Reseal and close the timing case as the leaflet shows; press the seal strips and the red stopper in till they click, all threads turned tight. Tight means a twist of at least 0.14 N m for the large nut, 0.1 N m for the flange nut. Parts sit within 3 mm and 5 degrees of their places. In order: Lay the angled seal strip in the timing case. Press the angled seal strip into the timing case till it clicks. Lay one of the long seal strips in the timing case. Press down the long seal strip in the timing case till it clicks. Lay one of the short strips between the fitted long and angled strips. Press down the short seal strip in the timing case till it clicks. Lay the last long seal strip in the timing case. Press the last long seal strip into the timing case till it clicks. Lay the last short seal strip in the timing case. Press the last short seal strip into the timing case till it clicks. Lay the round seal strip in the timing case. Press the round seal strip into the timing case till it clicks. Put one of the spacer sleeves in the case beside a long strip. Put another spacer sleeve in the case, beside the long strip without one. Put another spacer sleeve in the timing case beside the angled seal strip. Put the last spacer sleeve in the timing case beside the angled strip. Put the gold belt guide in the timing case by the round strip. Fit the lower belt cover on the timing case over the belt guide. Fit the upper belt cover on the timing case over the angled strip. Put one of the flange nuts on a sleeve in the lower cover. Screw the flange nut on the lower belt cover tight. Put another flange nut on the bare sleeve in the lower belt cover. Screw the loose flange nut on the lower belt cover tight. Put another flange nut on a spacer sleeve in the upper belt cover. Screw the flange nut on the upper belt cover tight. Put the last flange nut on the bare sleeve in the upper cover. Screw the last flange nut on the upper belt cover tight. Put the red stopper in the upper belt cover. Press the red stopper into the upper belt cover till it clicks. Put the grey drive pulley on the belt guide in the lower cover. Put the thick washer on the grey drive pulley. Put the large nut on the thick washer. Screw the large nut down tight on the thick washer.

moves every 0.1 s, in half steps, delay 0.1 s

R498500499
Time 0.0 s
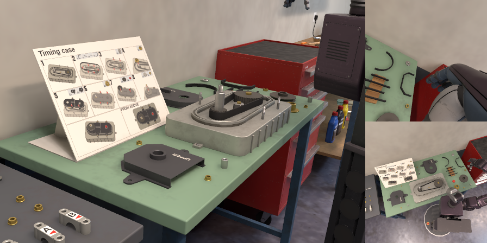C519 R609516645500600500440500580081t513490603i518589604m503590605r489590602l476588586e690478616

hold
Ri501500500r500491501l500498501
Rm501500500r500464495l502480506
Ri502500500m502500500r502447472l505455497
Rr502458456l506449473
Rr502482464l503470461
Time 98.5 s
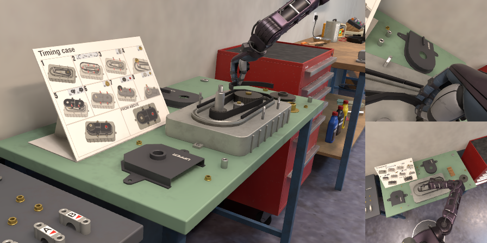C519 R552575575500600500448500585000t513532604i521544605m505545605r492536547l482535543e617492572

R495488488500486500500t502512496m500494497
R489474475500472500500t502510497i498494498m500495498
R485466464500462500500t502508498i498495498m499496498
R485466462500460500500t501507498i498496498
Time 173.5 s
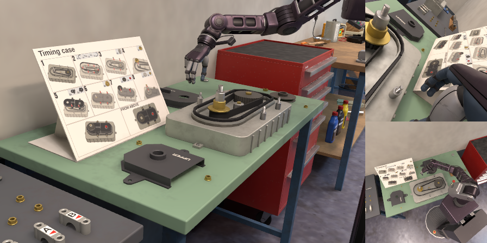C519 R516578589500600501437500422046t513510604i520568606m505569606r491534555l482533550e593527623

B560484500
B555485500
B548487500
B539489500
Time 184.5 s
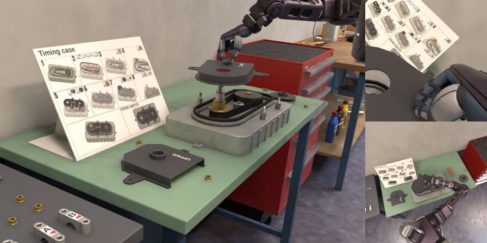C519 R540556561494600493405496530003t512530604i520545606m505546605r492536547l482535543e629513581

R508496496500508500500
R516498500499518502500
R523506501499526502500
R523514498497528503500
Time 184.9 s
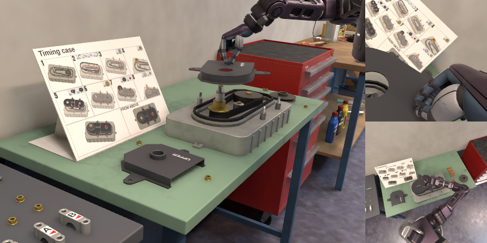C519 R541555560493600493406496535003t512530604i521545606m505547606r492536547l482535543e630513581

R518518497499526502500
R511518496499522502500
R505510497500514500500t510541471i492472482m498478486
hold
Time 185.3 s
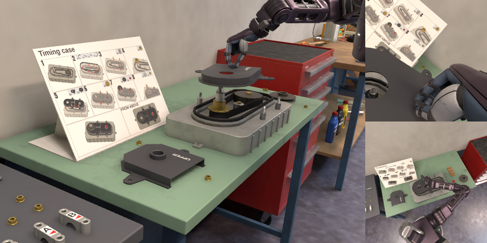C519 R545558561491599494413495550003t511530604i520545606m505547606r492536547l482535543e631513580

hold
hold
R500502500502508504500
R500508503504516508500
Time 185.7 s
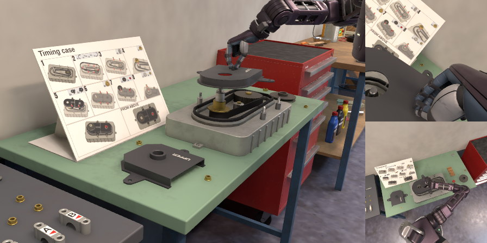C519 R545559560491599494415495552003t512530604i520545606m505547606r492536547l482535543e631514580

R500520500504516508500
R501532498502510504500
R500540497
R500544497
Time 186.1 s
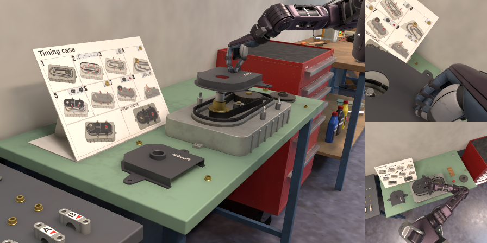C519 R545562561486599497420491559003t512530604i520545606m505547606r492536547l482535543e631518579

R500546497
R500546497
R500538497
R500530497i492471481
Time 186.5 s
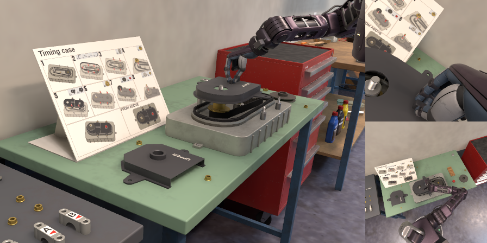C519 R545571561486599497420491560003t512530604i520545606m505547606r492536547l482535543e632523577

R500516497
hold
hold
hold
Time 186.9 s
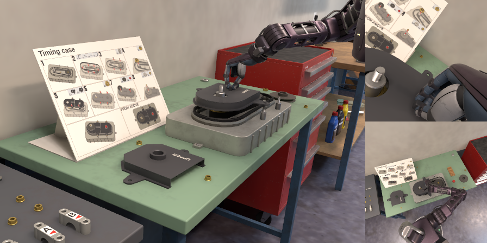C519 R545575561486599497420491559003t512530604i520545606m505547606r492536547l482535543e632525576

hold
hold
R497496500
hold
hold
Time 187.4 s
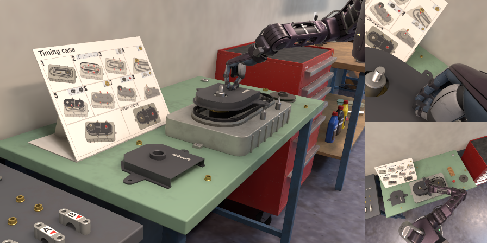C519 R545575561486599497420491559003t512530604i520545606m505547606r492536547l482535543e632525576

hold
R500500497
R501502496
R503508497
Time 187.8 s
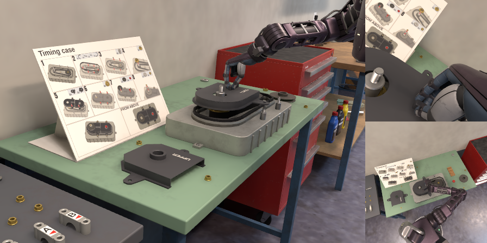C519 R545575561486599497420491559003t512530604i520545606m505546606r492536547l482535543e632525576

R503510497
R501512496
R500510497500500503500
R500510497i492471480
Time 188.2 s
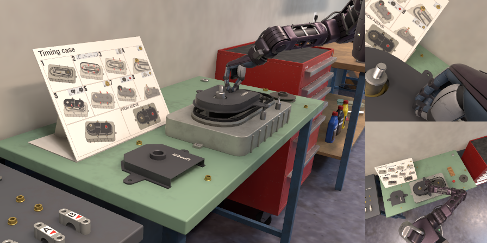C519 R545577561486599497420491559003t512530604i520545606m505547606r492536547l482535543e632526576

R500510497
R500510497
R500510497
R500510497
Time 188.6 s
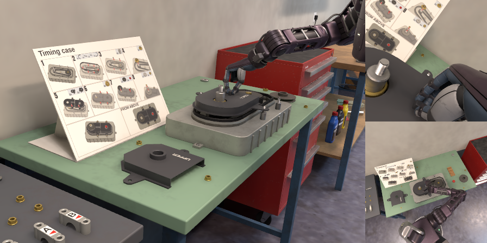C519 R545580561485599497420490559003t512530604i520545606m505546606r492536547l482535543e632527575

R500512497
R500510497
R500506497
hold
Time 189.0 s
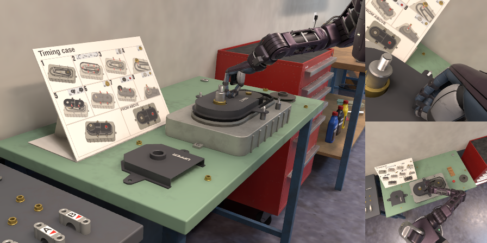C519 R545582561485599497420490559003t512530604i520545606m505546606r492536547l482535543e632529574

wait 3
R500502500t505524490i496484492m499489494
Rt500501500i500499500m500499500
Rt500498500i500502500m500502500
R500496497t500497500i500504500m500504500
R498472496500496497500t500492499i500511499m500510499r500500501l500500501
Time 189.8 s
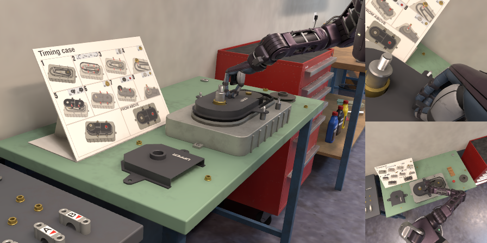C519 R545582561485599497420490559007t512527604i520546606m505548606r492536547l482535543e632529574

R494444492501488498500t501479499i499524498m500522499r500497503l501498503
R484420476503476497500t501480500i500523499m500522499r500499504l501497504
R469414456501466496500t501487500i500515500m500514500r500499503l500499503
R451428431501458496500m500505500r500501504l500500502
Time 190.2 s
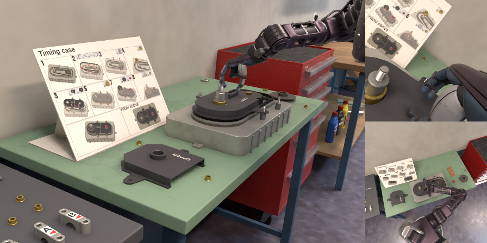C519 R544574560486599496416490554045t513510604i520568605m505568605r492534550l482533545e631524577

R438454412501456496500t500499500i500501500
R431482401501456496500l500500501
R430498397503458497500r500500501l500500501
R431512398503458497500l500500501
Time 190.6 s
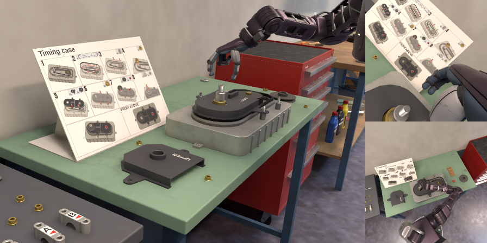C519 R534564545491599494405493529055t513506604i520573605m505573605r492535554l482533547e619530575

R433522400503456497500r500499501l500500501e410540459
R433530402503456497500l500500501e412532455
R433534402504458498500e416528451
R434540401504458498500r500500501l501499501
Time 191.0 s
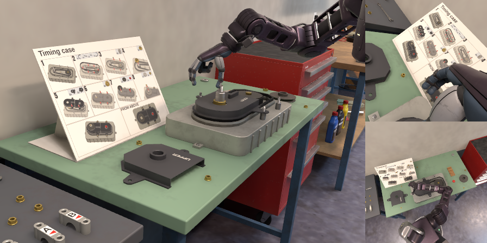C519 R521567527495600494400495501055t513506604i520573605m505573605r492534555l482533549e602538567

R436544405504458498500
R439548408504458498500
R439552408503458500500
R441556409503458500500
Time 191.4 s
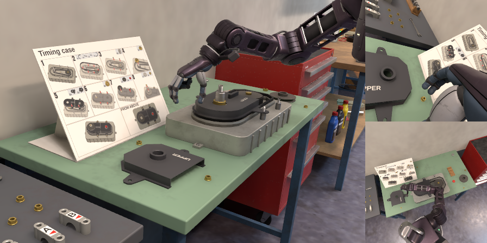C519 R509576509498600496404497474055t513506604i520573605m505573605r492534555l482532550e586543556

R442562413503458500500
R447566420506458499500
R452570429504462501500
R467564449504470501500
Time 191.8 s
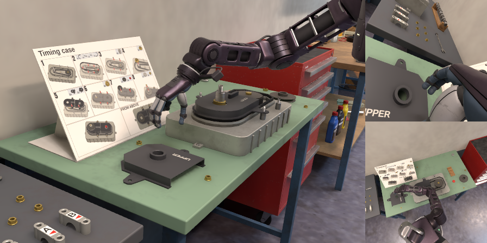C519 R498587493500600498415499448055t513506604i520573605m505573605r492534556l482532550e573544542

R480552468502478501500
R493532486502488501500
R499512494
hold
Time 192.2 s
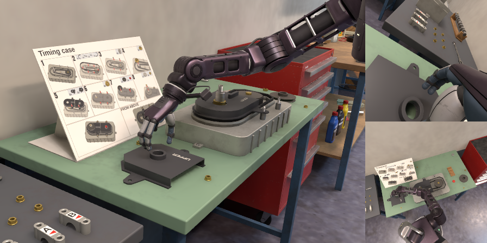C519 R493597486500600500424500435055t513506604i520573605m505573605r492534556l482532550e568544533

R501498498500500500500
hold
hold
hold
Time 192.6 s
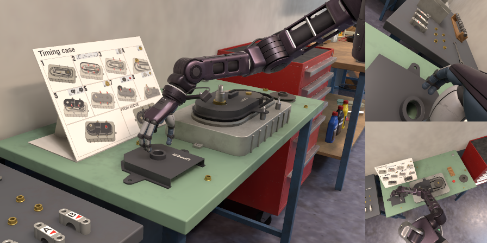C519 R493597486500600500424500435055t513506604i520573605m505573605r492534556l482532550e568544533

hold
hold
R504500498
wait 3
R501514498
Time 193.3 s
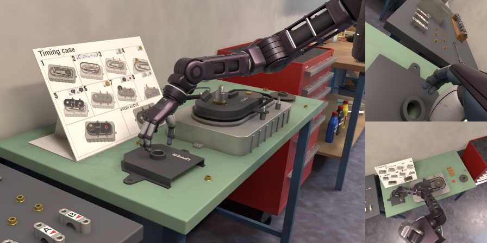C519 R494597486500600500424500435055t513506604i520573605m505573605r492534556l482532550e568544533

R500528500500498500500
R501532498
R501524498
R503514497
